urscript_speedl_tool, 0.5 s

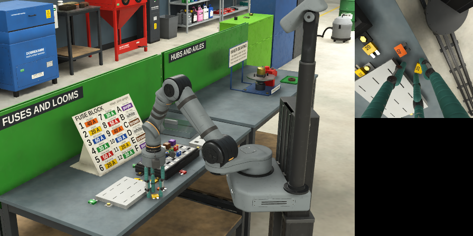R -101 1040 1894, 0 100 -1, 95 0 -33, 45. Base. Camera 1875, 0 35 94, 100 0 0

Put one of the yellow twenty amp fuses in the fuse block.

speedl(in_tool([0.000, -0.001, 0.007, -0.01, 0.00, 0.00]), a=5)
rq_move(254)
set_base([0.000, 0.000, 0.000])
